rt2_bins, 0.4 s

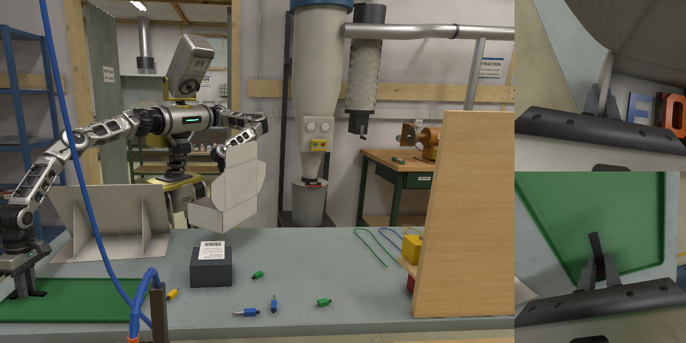R 221 -732 17, 1 -2 -100, 51 -86 2, 17. L 472 -84 144, 57 3 -82, 6 -100 0, 9. Base. Camera 1138 -992 550, -54 80 -25, 83 56 2

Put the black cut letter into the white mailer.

0 128 128 146 128 128 128 255 128 128 128 128 128 128 255 128 128 128
